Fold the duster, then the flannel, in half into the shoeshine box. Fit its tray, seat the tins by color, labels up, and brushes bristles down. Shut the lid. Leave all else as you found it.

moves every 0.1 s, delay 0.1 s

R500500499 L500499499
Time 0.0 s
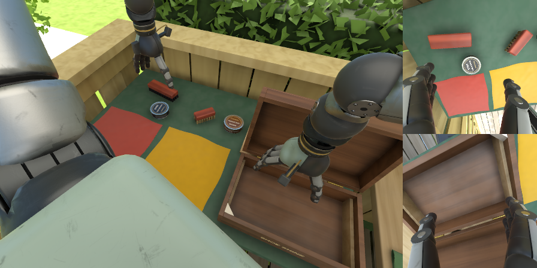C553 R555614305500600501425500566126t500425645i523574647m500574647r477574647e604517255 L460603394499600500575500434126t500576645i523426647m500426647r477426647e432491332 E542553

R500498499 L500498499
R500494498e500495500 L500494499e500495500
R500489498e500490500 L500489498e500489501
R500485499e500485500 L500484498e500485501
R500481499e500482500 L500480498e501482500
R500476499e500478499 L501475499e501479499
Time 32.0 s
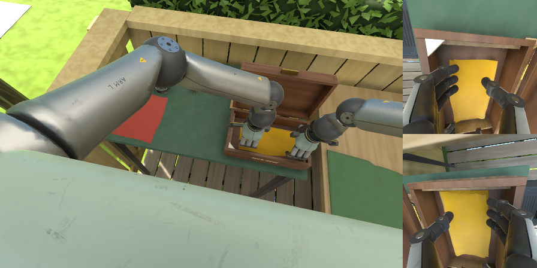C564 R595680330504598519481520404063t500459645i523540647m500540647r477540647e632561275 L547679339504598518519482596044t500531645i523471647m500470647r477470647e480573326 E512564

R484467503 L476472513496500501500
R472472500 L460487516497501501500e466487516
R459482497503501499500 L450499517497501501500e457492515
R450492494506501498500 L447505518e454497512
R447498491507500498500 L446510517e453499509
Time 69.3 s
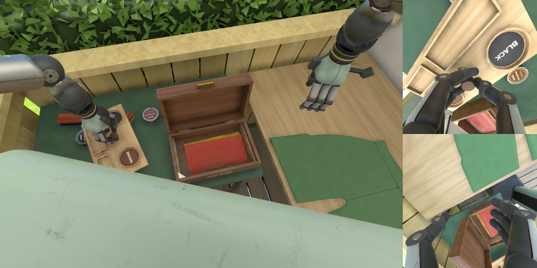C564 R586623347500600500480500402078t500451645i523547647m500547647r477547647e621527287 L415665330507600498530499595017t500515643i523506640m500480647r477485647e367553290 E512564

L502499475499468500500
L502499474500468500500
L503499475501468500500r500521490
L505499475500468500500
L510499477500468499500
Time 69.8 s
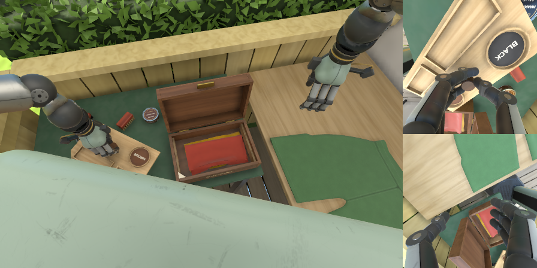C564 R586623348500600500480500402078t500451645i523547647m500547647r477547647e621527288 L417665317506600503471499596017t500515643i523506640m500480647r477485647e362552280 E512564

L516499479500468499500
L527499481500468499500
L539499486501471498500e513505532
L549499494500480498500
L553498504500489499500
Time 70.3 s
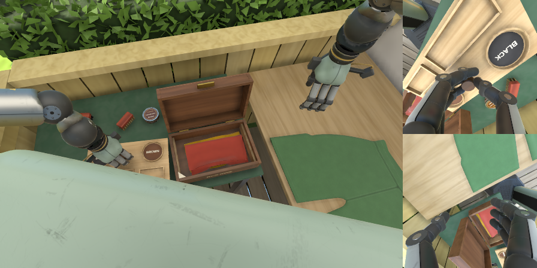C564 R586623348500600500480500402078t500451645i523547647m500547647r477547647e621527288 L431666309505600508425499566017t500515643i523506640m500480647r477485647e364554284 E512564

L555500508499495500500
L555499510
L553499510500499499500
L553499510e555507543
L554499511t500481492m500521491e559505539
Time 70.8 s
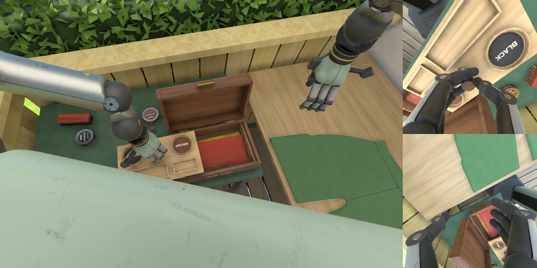C564 R586623347500600500480500402078t500451645i523547647m500547647r477547647e620527287 L460666314505600508420499560017t500515643i523506640m500481647r477485647e388560316 E512564

L553498511e558503532
L553499511
L554499512
L552499511e556499516
L548499510e551496512
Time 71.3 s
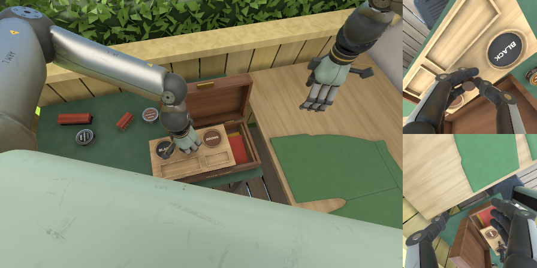C564 R586623347500600500480500402078t500451645i523547647m500547647r477547647e620527287 L486666321505600508420499560017t500516644i523506640m500481646r477486647e418563333 E512564

L542499511
L534500510
L523501508
L515500505
L507499502
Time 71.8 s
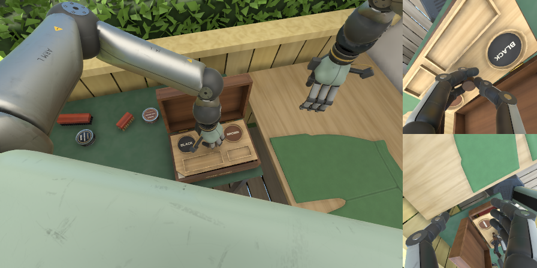C564 R586623347500600500480500402078t500451645i523547647m500547647r477547647e620527287 L507667327505600508420499560017t500516644i523506640m500481646r477486646e439564337 E512564

hold
hold
L499499499
L499501499500500501500
L498503499499500502500
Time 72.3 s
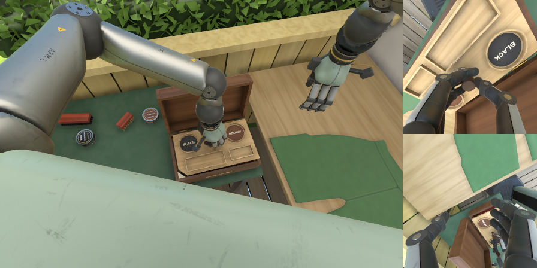C564 R586623347500600500480500402078t500451645i523547647m500547647r477547647e620527287 L509667328505600508420499560017t500516644i523506640m500481646r477486646e441564337 E512564

L498504499499500502500
L498504500499500502500
L498505499500500502500
L499505499
L499505499
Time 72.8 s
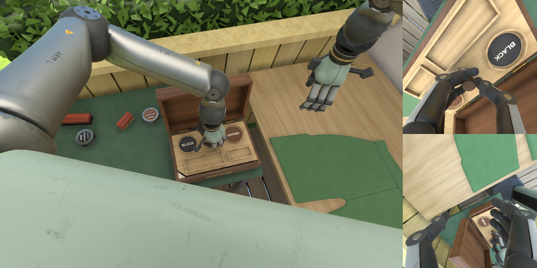C564 R586623347500600500480500402078t500451645i523547647m500547647r477547647e620527287 L508670328501600507420496560017t500516644i523506640m500481646r477486646e444565336 E512564

L500504499
L499504499
L500504500
L499504500
L500504499
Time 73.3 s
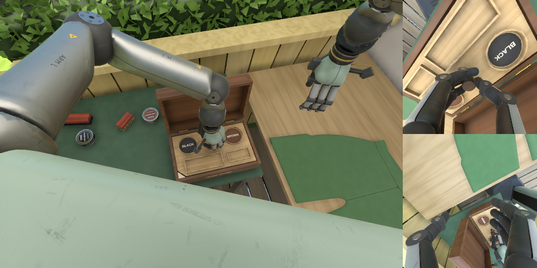C564 R586623347500600500480500402078t500451645i523547647m500547647r477547647e620527287 L508674328501600507420496560017t500516644i523506640m500481646r477486646e444567336 E512564

L500505499
L500505499
L499503499
L499499499
hold
L499499499
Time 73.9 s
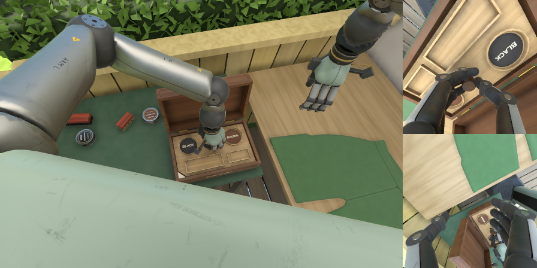C564 R586623347500600500480500402078t500451645i523547647m500547647r477547647e620527287 L508675328501600508420496560017t500516644i523506640m500482646r477486646e445569336 E512564

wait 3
L499500499t500485494m500514495r500514494
Lt500496499m500504499r500504499
Lt500501500m500499500r500499500
L499500499499499500500i500499500
Lt500501500i500498501
Lt500501500m500500499r500500499
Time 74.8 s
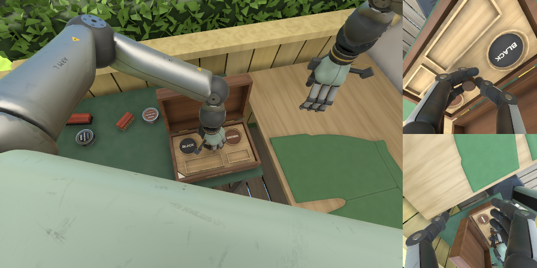C564 R586623347500600500480500402078t500451645i523547647m500547647r477547647e620527287 L508675328501600507420497559021t500518644i523506640m500480647r477484647e445569336 E512564

Lt500503500i500496501m500497500r500497500
L499498499500499500500t500508500i500487503m500493500r500492500
L499493500499499500500t500513500i500482504m500489500r500488500
L498485500498501500500t500514500i500470505m500488500r500486500
L491476498496503500500t500513500i500477503m500488500r500488500
L480473495495504500500t500512500i500478502m500489500r500489500
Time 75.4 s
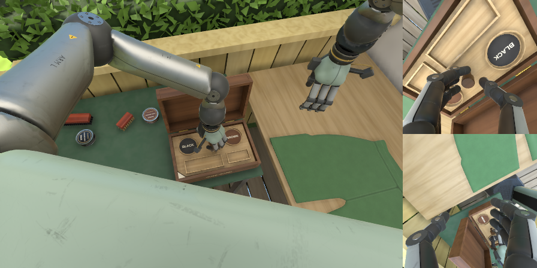C564 R586623347500600500480500402078t500451645i523547647m500547647r477547647e620527287 L508672328501600505419498559041t500529645i523488645m500470646r477473647e444567336 E512564

L464482493496505500500t500512500i500481501m500488500r500490500
L451495490498506501500t500513500i500482500m500488500r500489500
L446501488500506501500t500513500i500484500m500488500r500489500e452493493
L446501488500505500500t500513500i500486500m500488500r500488500
L447501488500505500500t500513500i500487500m500488500r500488500
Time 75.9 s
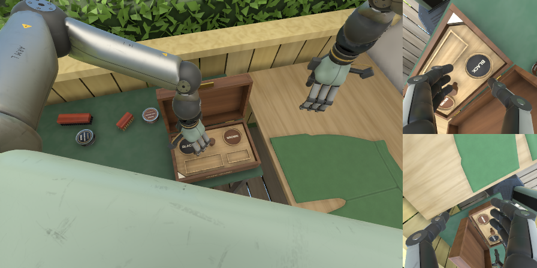C564 R586623347500600500480500402078t500451645i523547647m500547647r477547647e621527287 L488665324500600500426500567075t500545645i523458647m500453647r477457647e423561335 E512564

L446502489500506500500t500510500i500490500m500491500r500490500
L447502492500507500500t500506500m500495500
L446503498500507501500t500502500m500499500e449492472
L450503512501508500500m500501500e458488472
L457505526501509500500m500502500e467490476
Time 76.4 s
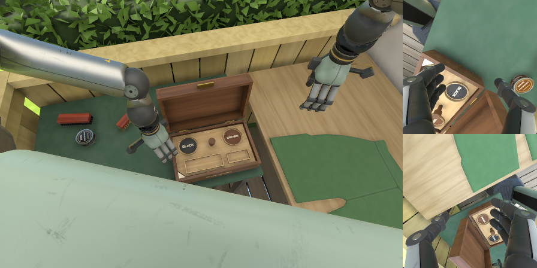C564 R586623347500600500480500402078t500451645i523547647m500547647r477547647e621527287 L459666319500600500434501575098t500557645i523445647m500442647r477445647e395558322 E512564

L470506538500509501500m500502500
L482506548500509501500
L490507552500510500500
L492509552500512500500
L494511548501515500500e521502516
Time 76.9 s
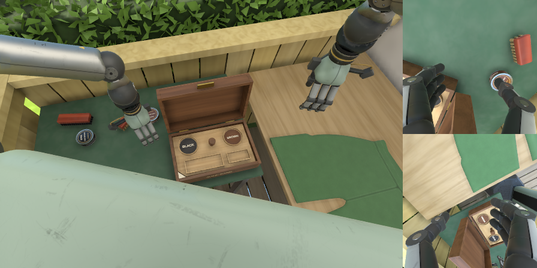C564 R586623348500600500480500402078t500451645i523547647m500547647r477547647e621527287 L444670341501600499448501585096t500557645i523445647m500443647r477444647e388555317 E512564

L495513544501517500500e523501517
L496516542501517500500
L497518538501514500500
L498516528501508500500
L498512517501503500500
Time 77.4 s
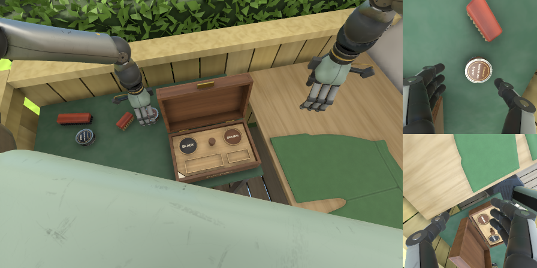C564 R586622347500600500480500402078t500451645i523547647m500547647r477547647e621526287 L441677365501600499474501597096t500557645i523445647m500443647r477444647e400557326 E512564

L498506507
hold
L500499499
hold
hold
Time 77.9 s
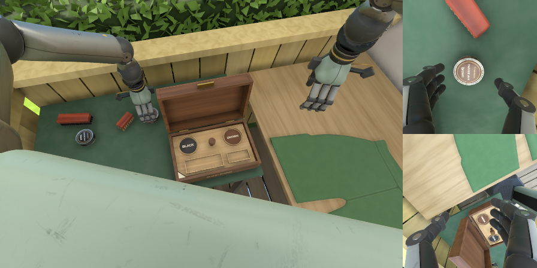C564 R586622347500600500480500402078t500451645i523547647m500547647r477547647e621526287 L440681370501600500477500597096t500557645i523445647m500443647r477444647e404560327 E512564

hold
L501505498t500497500i500503500m500503500r500502500
L501511497500500501500t500495500i500504500m500504500r500504500
L501519497m500504500
L501523498t500498500i500501500m500501500r500501500
L501520498t500489500i500506500m500506500r500505500
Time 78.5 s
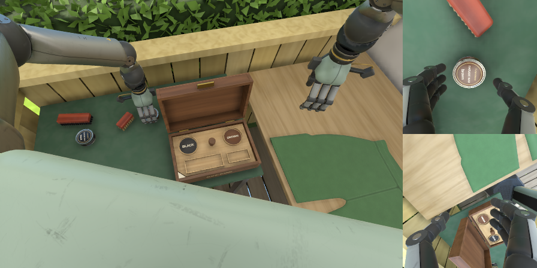C564 R586623347500600500480500402078t500451645i523547647m500547647r477547647e621526287 L441686370500600500477500597090t500554645i523448647m500447647r477447647e406563328 E512564

L500513498t500501500i500501500m500502500r500502500
L499506499t500497500i500503500m500503500r500503500
Lt500503500i500498500m500499500r500499500
hold
hold
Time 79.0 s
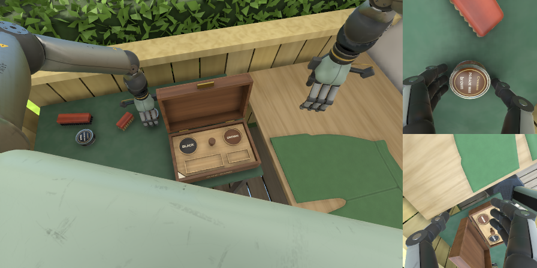C564 R586623347500600500480500402078t500451645i523547647m500547647r477547647e621526287 L441692369500600500477500597084t500552645i523450647m500449647r477449647e408567328 E512564

Lt500499500i500502500m500501500r500501500
Lt500495500i500505500m500505500r500504500
hold
Li500505500m500505500r500504500
Li500505500m500505500r500504500
Li500505500m500505500r500504500
Lt500498500i500505500m500505500r500505500
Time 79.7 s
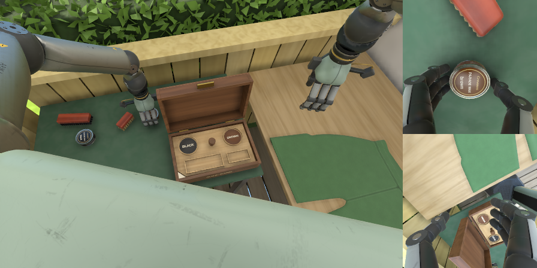C564 R586623347500600500480500402078t500451645i523547647m500547647r477547647e621526287 L441692369500600500477500597075t500548645i523455647m500455647r477454647e408567328 E512564

Lt500497500i500505500m500505500r500505500
Lt500496500i500505500m500505500r500505500
Lt500501500i500505500m500499500r500505500
Li500505500m500499500r500505500
Li500505500r500505500
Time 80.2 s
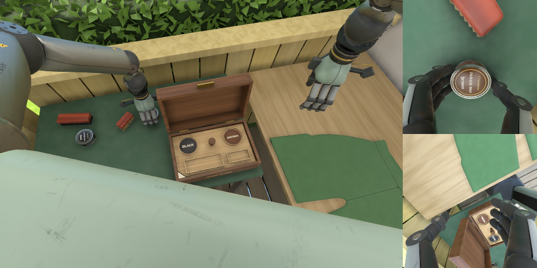C564 R586623347500600500480500402078t500451645i523547647m500547647r477547647e621526287 L441692369500600500477500597071t500547645i523462647m500458647r477460647e408567328 E512564

Li500505500r500505500
Li500505500r500505500
Li500499500r500505500
Li500499500r500501500
Lt500490499i500504499m500504499r500503499
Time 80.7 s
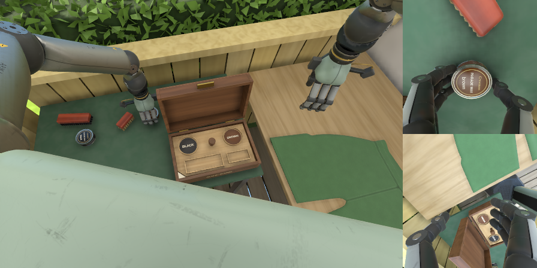C564 R586623347500600500480500402078t500451645i523547647m500547647r477547647e621526287 L441692369500600500477500597074t500549645i523467647m500457647r477466647e408567328 E512564

Lt500481498i500510498m500509499r500507498
L500498499t500475497i500513498m500512499r500511498
L500492499r500512497
L500482499t500476496i500514497m500512499r500515497
L500469497
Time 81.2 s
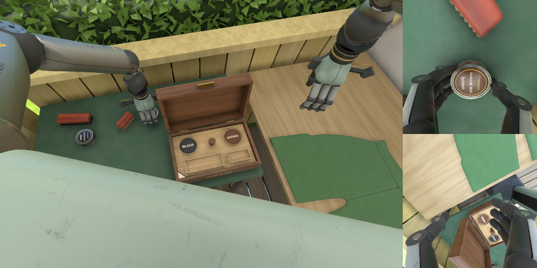C564 R586623347500600500480500402078t500451645i523547647m500547647r477547647e621526287 L441692369500600500477500597068t500545645i523467647m500460646r477466647e408566328 E512564

L500460492e485473497
L502463477
L504471462
L504483451
L504489449
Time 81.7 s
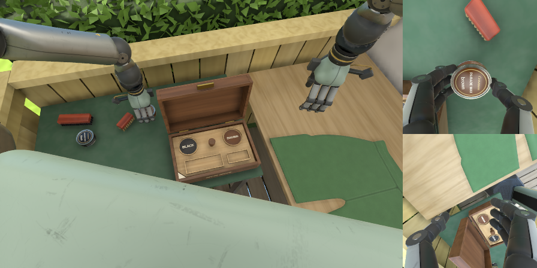C564 R586624347500600500480500402078t500451645i523547647m500547647r477547647e621527287 L442675360500600500477500597067t500545645i523467647m500460646r477467646e397556324 E512564

L505492447
L506493446
L508494447e491498493
L513493450
L525493459
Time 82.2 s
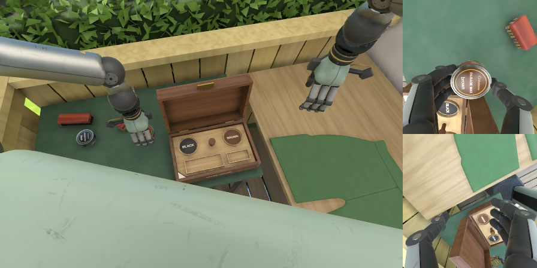C564 R586623347500600500480500402078t500451645i523547647m500547647r477547647e621527288 L445670332500600500477500597067t500545645i523467647m500460646r477467646e387555317 E512564

L538495469
L548497485
L552498500
L553498508e552504527
L551499511e552503522
